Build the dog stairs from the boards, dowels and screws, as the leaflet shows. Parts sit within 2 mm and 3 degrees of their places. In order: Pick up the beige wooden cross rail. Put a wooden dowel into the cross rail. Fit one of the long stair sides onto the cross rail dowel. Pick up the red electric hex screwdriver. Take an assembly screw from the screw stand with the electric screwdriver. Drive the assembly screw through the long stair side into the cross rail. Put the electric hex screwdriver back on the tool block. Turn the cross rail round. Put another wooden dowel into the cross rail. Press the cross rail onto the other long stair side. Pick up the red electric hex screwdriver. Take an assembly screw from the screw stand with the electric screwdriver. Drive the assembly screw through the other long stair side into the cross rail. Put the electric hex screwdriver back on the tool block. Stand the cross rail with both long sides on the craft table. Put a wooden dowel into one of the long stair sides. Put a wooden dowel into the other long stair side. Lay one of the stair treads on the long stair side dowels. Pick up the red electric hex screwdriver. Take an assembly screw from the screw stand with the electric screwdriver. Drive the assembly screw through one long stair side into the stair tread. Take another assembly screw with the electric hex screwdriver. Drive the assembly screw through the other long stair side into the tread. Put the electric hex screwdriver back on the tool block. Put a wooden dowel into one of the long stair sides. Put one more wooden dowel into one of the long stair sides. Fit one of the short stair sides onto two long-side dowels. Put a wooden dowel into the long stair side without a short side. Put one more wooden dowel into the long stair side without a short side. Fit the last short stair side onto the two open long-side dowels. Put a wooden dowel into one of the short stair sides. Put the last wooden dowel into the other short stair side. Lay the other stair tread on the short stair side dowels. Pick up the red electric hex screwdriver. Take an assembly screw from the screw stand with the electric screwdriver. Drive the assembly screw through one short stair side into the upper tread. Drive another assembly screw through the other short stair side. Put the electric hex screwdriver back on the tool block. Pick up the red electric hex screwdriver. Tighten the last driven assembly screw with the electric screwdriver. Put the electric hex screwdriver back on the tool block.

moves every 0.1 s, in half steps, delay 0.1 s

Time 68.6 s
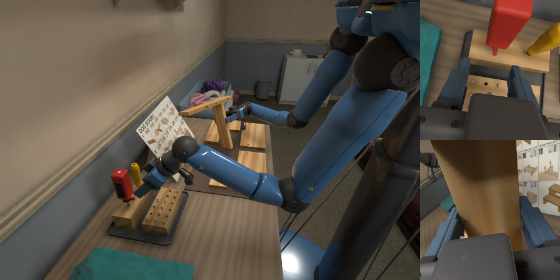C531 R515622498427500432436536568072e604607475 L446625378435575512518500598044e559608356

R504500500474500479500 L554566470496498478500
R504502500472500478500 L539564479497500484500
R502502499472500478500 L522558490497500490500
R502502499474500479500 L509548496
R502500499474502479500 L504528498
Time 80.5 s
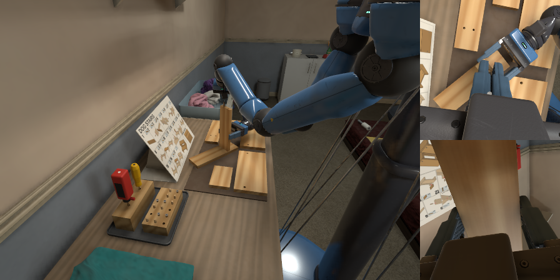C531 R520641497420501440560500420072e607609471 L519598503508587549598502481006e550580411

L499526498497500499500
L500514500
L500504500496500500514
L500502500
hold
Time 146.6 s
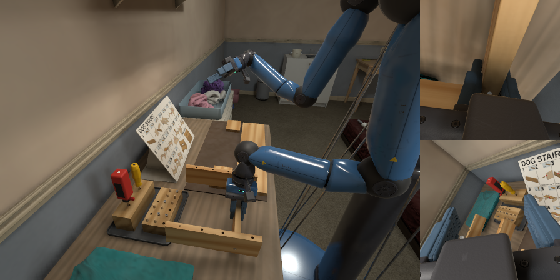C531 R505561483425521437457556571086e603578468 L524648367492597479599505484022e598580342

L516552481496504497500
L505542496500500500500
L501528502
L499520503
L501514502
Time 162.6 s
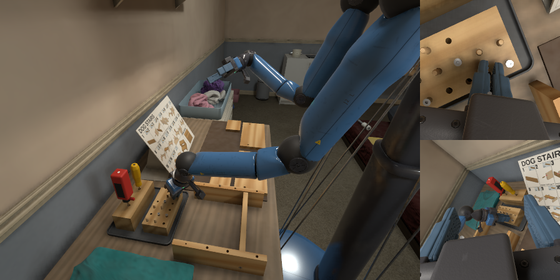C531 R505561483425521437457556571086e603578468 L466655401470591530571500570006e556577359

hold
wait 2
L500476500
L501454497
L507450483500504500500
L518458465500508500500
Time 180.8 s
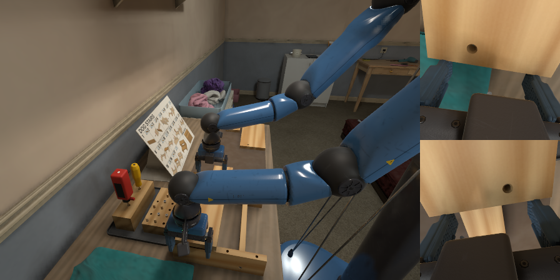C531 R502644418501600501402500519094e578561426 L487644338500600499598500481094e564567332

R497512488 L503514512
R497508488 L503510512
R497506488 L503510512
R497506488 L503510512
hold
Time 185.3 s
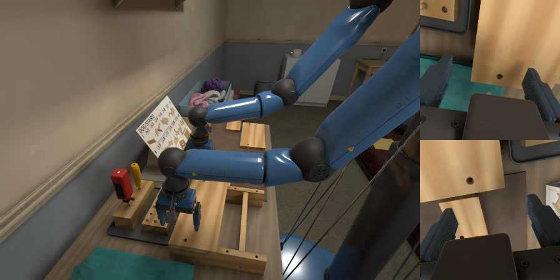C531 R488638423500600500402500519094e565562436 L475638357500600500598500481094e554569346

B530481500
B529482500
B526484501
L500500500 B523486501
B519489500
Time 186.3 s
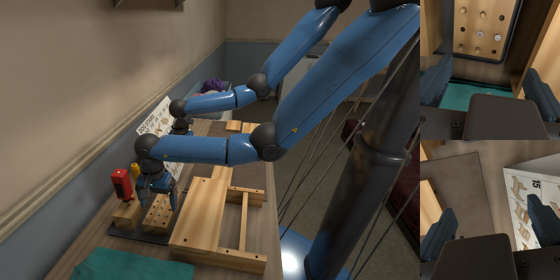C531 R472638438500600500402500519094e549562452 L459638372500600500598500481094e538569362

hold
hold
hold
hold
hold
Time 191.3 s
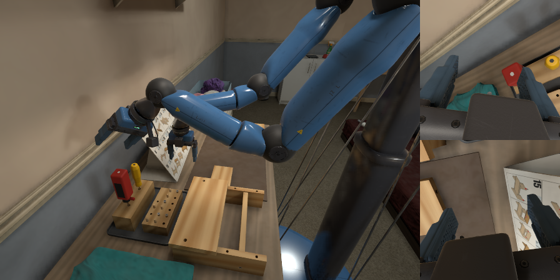C531 R472638438500600500402500519094e549562452 L428585385427568509557553562080e543572364

L503518501529480506500
L504524500529480504500
L506532499530480503500
L508540498531478501500
L508548498530478497500
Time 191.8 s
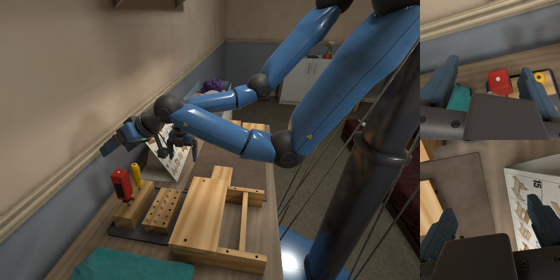C531 R472638438500600500402500519094e549562452 L429593385422562513539531587080e551575362

L510556497529480495500
L513566496529480495500
L513574496528480493500
L504578498523482491500
L489580501518486491500
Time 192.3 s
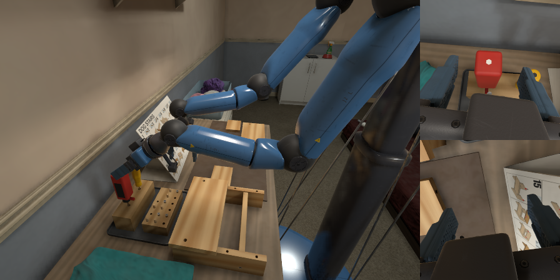C531 R472638438500600500402500519094e549562452 L431612385424563514522505597080e555577361

L469566506509492496500
L455550508
L458536509
L469524506
L486510502
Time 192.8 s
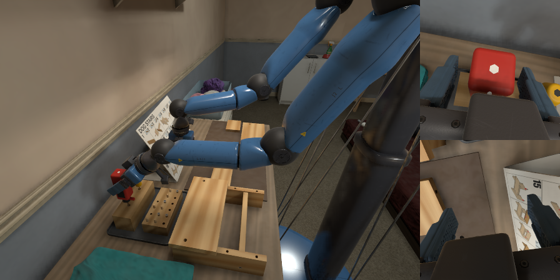C531 R472638438500600500402500519094e549562452 L422625386424564514518500598080e545573363

hold
hold
L502498499500500500460
L500500500502500499460
L498500501500500500460
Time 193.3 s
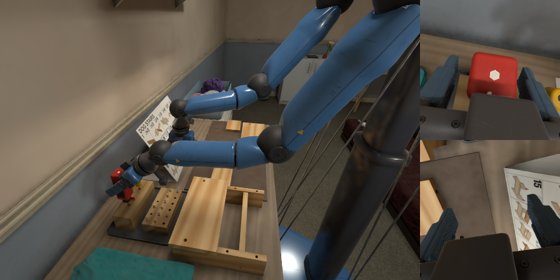C531 R472638438500600500402500519094e549562452 L421626386424564514518500598080e543571363

hold
L501500502500500500460
L503498501500500500460
L502498499500500500460
L502498499500500500490
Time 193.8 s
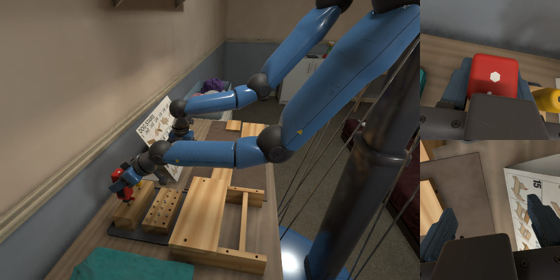C531 R472638438500600500402500519094e549562452 L421626386424564514518501598046e543571363

L500498500500500500490
L500498500500500500490
hold
hold
hold
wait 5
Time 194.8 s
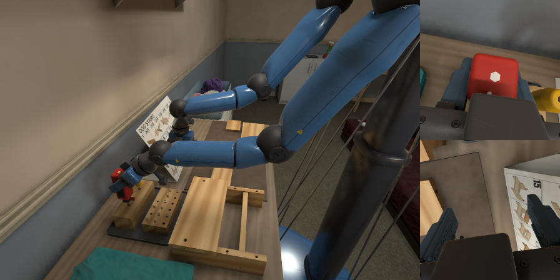C531 R472638438500600500402500519094e549562452 L421626386424564514518500598046e542571363

hold
L500472500
L500446500
L500434500
L503432501
L503442501
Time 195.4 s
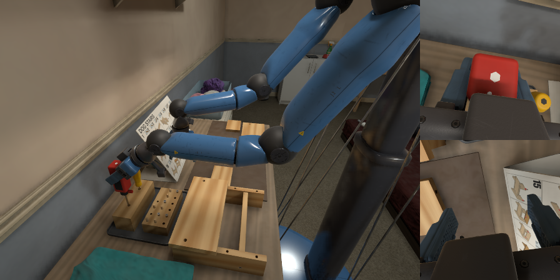C531 R472638438500600500402500519094e549562452 L421615386425564514518500598046e544572363

L500456500
L502462499
L510464497
L539474493
L569488487
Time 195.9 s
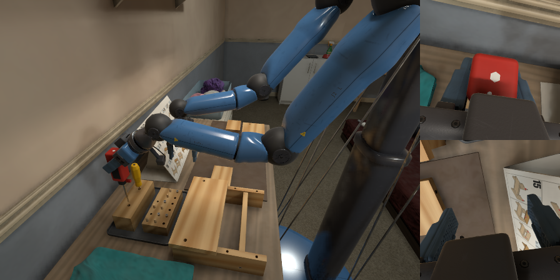C531 R472638438500600500402500519094e549562452 L423604386424564514518500598046e545573363

L587500483
L592510480
L582516481
L566520484
L540528492
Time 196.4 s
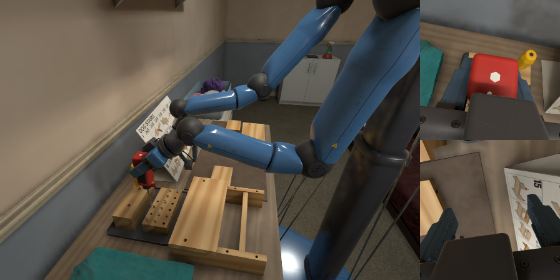C531 R472638438500600500402500519094e549562452 L447606381424564514519500598046e569580358

L519532498
L506520499
hold
hold
hold
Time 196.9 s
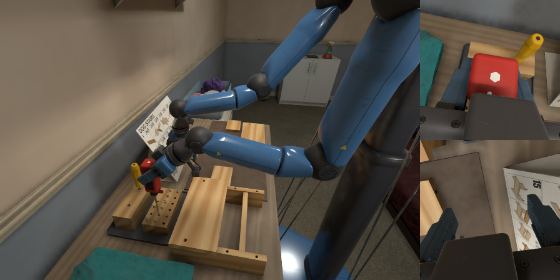C531 R472638438500600500402500519094e549562452 L449611380424564514518500598046e572581358

hold
hold
L500504500
L498508501
L500510500
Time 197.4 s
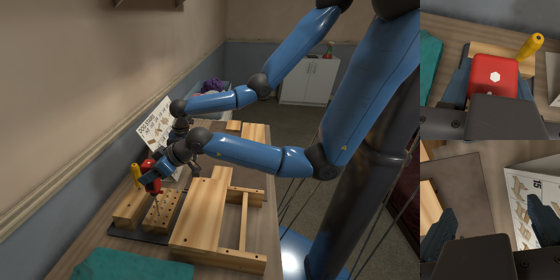C531 R472638438500600500402500519094e549562452 L449612380424564514518500598046e572581358

L503508501
L503508501
L503510501
hold
L502510499
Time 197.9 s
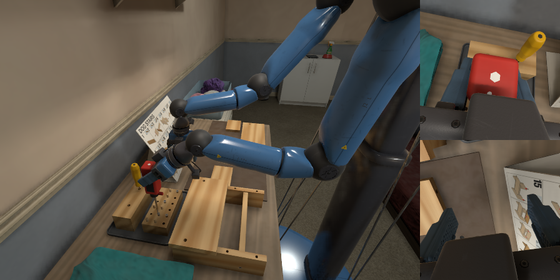C531 R472637438500600500402500519094e549562452 L449613381424563514518501598046e572581358

hold
hold
hold
hold
L502502499
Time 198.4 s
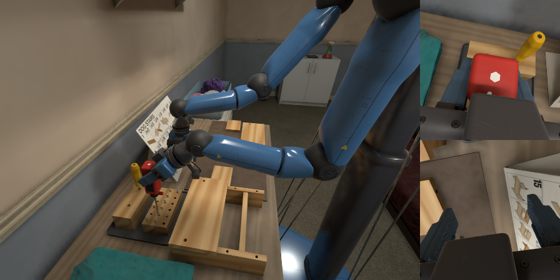C531 R472638438500600500402500519094e549562452 L449613381424563514518500598046e572581358

L502494499
L500492500
hold
hold
hold
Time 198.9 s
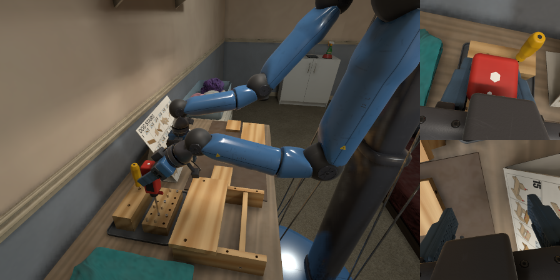C531 R472638438500600500402500519094e549562452 L449613381425564514518500598046e572581358

hold
L502498499
hold
L502500499
hold
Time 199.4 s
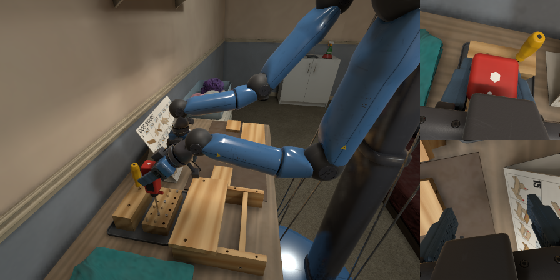C531 R472638438500600500402500519094e549562452 L449613381424564514518500598046e572581358

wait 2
L502500499
L503504496
L503506496
L502508499
hold
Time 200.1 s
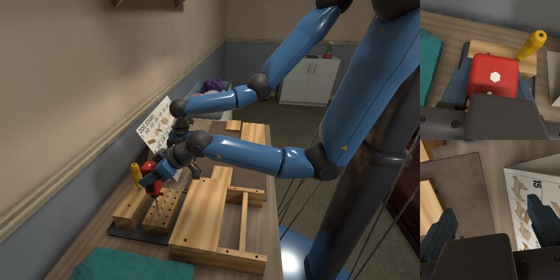C531 R472638438500600500402500519094e549562452 L449614380424564514519500598046e572581358

hold
hold
hold
hold
hold
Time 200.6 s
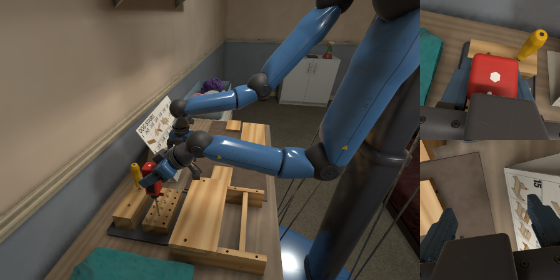C531 R472638438500600500402500519094e549562452 L449614380424564514518500598046e572581358

hold
hold
hold
hold
hold
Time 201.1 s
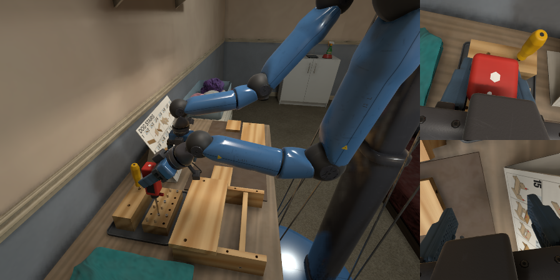C531 R472638438500600500402500519094e549562452 L449614380424564514518500598046e572581358

hold
hold
hold
hold
hold
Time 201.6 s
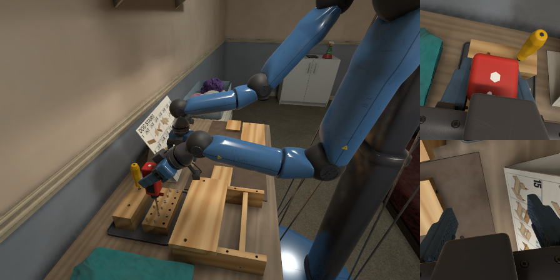C531 R472638438500600500402500519094e549562452 L449614380424564514518500598046e572581358

hold
hold
hold
hold
hold
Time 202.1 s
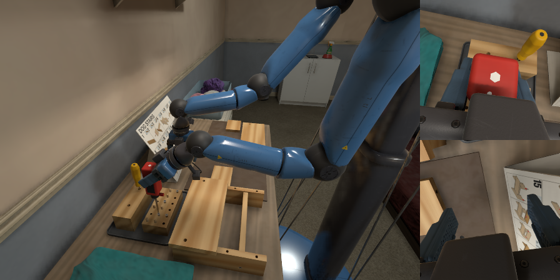C531 R472638438500600500402500519094e549562452 L449614380424564514518500598046e572581358

hold
hold
hold
hold
hold
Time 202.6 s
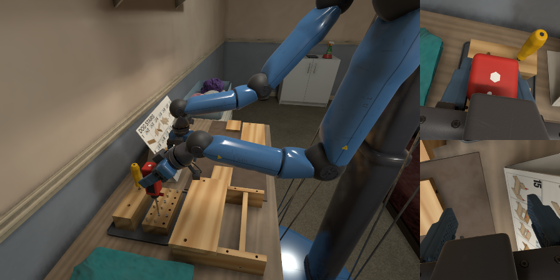C531 R472638438500600500402500519094e549562452 L449614380424564514518500598046e572581358

hold
hold
L500496500
L500486500
L500478500
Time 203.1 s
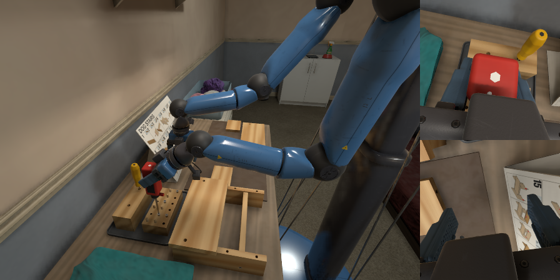C531 R472638438500600500402500519094e549562452 L449614380424564514518500598046e572581357

L500470500
L501466502
L503464501
L500464500
L500464500
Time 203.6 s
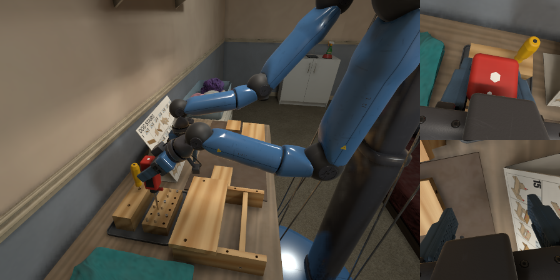C531 R472638438500600500402500519094e549562452 L449606380424564514518500598046e571581358

L500464500
L500466500
L502478499
L503490501
hold
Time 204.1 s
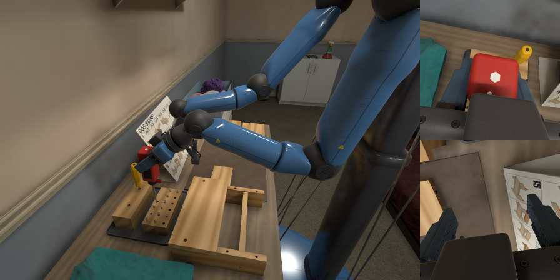C531 R472638438500600500402500519094e549562452 L449599380424564514518500598046e570580358

hold
L500514500
L500530500
L502536499
L504536498
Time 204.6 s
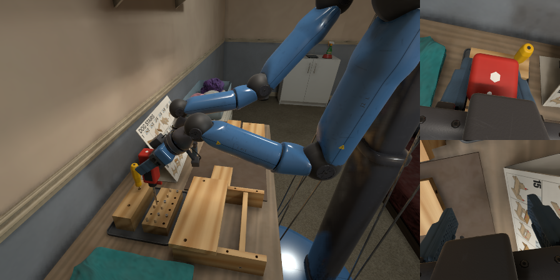C531 R472638438500600500402500519094e549562452 L449602380424564514518500598046e571580358

L504534500
L503532501
L502518499
L502504499
hold
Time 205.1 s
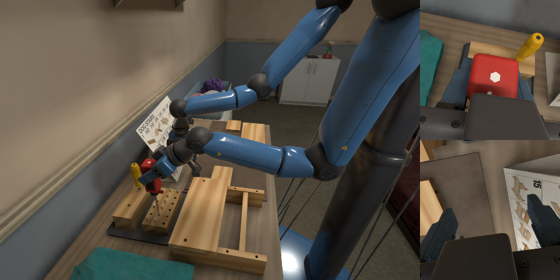C531 R472638438500600500402500519094e549562452 L449611380424564514518500598046e572581358

hold
L501502502
L501506502
L501508502
L500508500
L502506499
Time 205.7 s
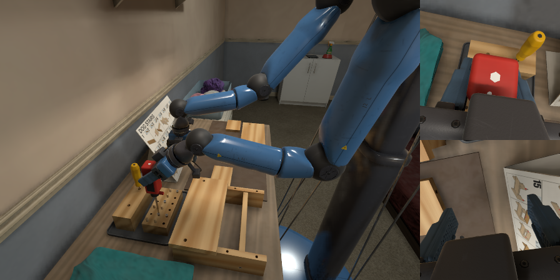C531 R472638438500600500402500519094e549562452 L449613380424564514518500598046e572581358

L502508499
hold
hold
L500496500
L500488500500500500500
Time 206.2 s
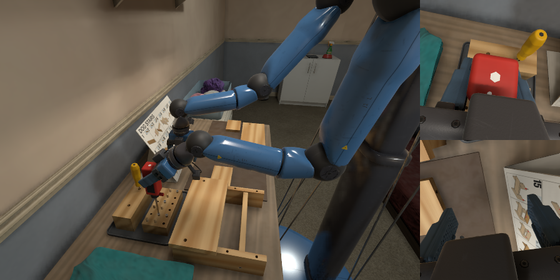C531 R472638438500600500402500519094e549562452 L449614380424564514518500598046e572581358

L498478501
L500472500
L501466502
L503466501
L503464501
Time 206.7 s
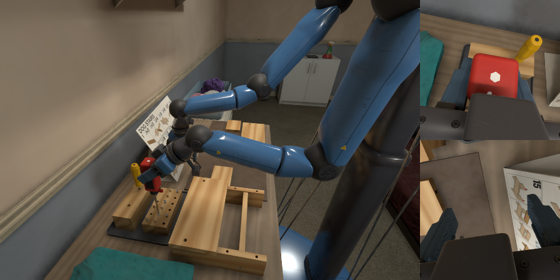C531 R472638438500600500402500519094e549562452 L449608381424564514518500598046e572581358

L500464500
L500462500
L500466500
L500478500
hold
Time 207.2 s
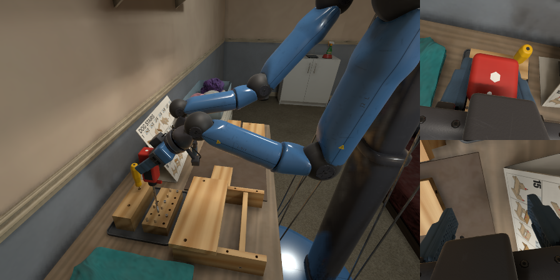C531 R472638438500600500402500519094e549562452 L449599381424564514518500598046e570580358

hold
hold
R526502481492500502460 L511480510500504500500
R554504461484500503460 L525462524498512501500
R578504449479500503460 L545460543498522501500
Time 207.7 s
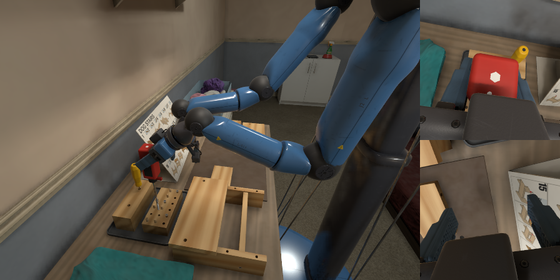C531 R477638434499600494402500519088e556567452 L451595383425564517522501597046e571581358

R586500443478500504460 L561466557498532501500
R590500442476500505466 L568470563500536500500
R590498442475500503500 L569474565500536500500
R589498444475500503500 L568478563500536500500
R589498444476500505500 L567480561502536499500
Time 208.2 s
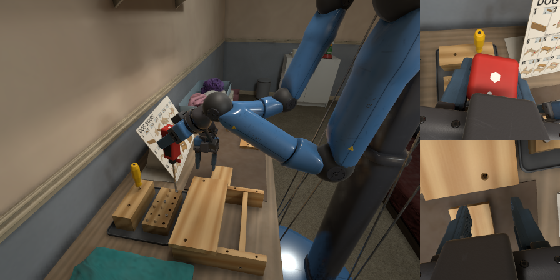C531 R499638420495597475402500519047e576577454 L467588398432564537549502587046e577581357

R591496445476502505500 L569482556502536499500
R592492447476500505500 L572484554502538499500
R590490448476500505500 L573486551502536499500
R585492450478500504500 L571494546500534500500
R563510465483500502500 L550514531500524500500
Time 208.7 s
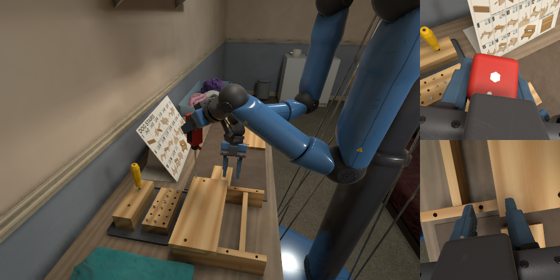C531 R526636404490588453402499520040e605581462 L488585414450564559577501564046e585581355

R537528480489498501500 L527528516502514499500
R514524491 L510524506
hold
R500500500
hold
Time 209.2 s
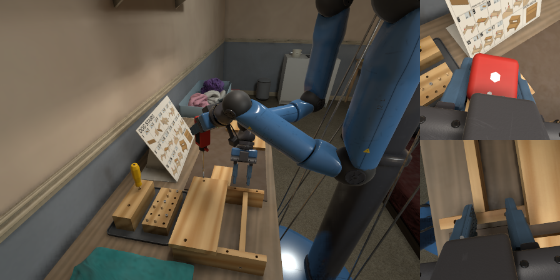C531 R530640401490585449402500519040e609581463 L491589416454563562581500559046e588581354

hold
hold
hold
R503498501 L502498499
hold
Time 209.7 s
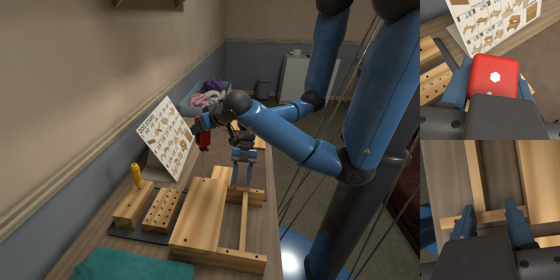C531 R531640401490585449402500519040e609581463 L491589416454564562581500559046e588581354

hold
R500500500
hold
R500508500 L502504499
R502526499 L501514497
R502534499 L501522497
R503530501 L501522497
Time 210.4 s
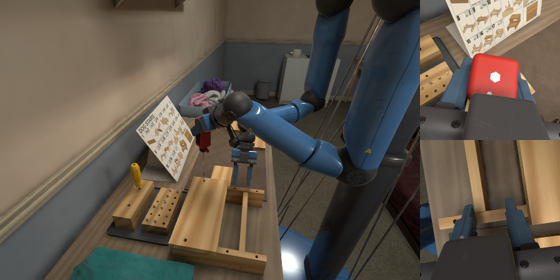C531 R531644401490585449402500519040e609581463 L491591416454564562581500559046e589581353

R501524502 L502520499
R500522500 L502518499
R500516500 L502518499
L500520500
L499514498
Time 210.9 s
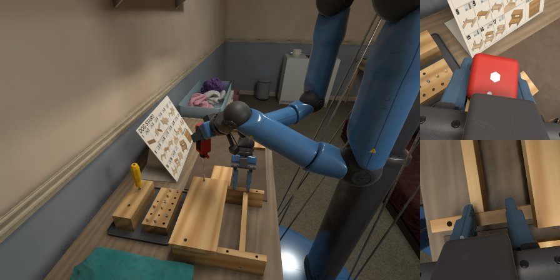C531 R531648401490585448402500519040e608581463 L492597416454563562581500559046e591581353

hold
L497510499
L498510501496500497500
hold
L498508501499502498500
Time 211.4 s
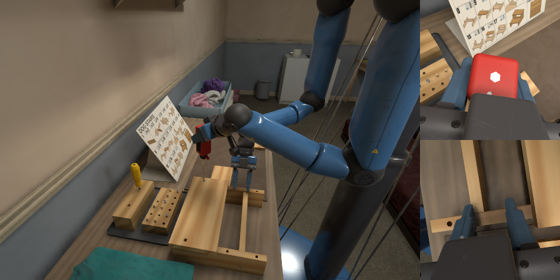C531 R531648402490585448402500519040e608581463 L492597416453563562580501560046e591581353

hold
L499506498
L499506498
L499510498
L500516500
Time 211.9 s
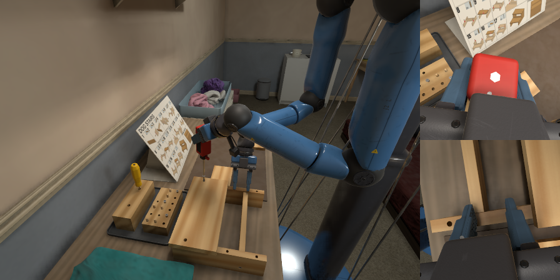C531 R531648401490585448402501519040e608581463 L492598416453563562580501560046e591581353

L500518500
hold
L498520501
L498520501
L498520501
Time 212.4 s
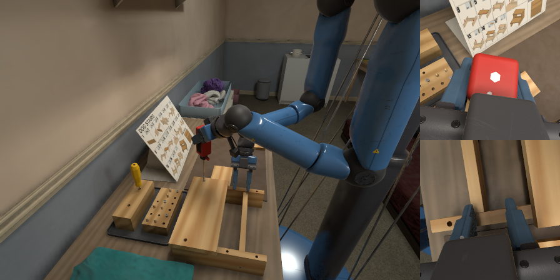C531 R531648401490585448402500519040e608581463 L492598416453563562580501560046e592581352

L498520501
L498522501
hold
L498522501
hold
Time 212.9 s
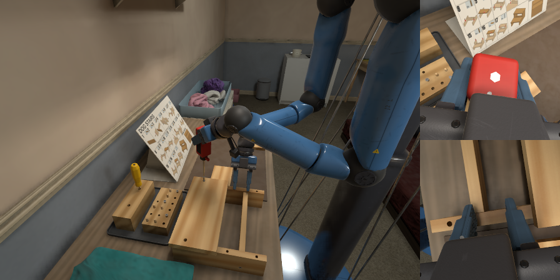C531 R531648401490585448402500519040e608581463 L492599416453563562580501560046e592581352

L498522501
hold
L500522500
L500522500
L498522501
